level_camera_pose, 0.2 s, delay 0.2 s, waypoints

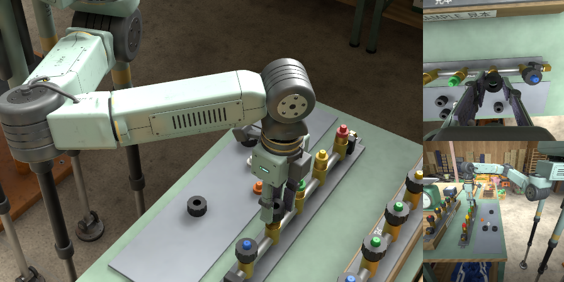R 103 804 687, 0 100 0, -63 0 -78, 33. Camera 916, 0 69 72, 100 0 0
R526701422500600500437500422033

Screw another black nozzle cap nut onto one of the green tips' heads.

R526705422500600500437500422027
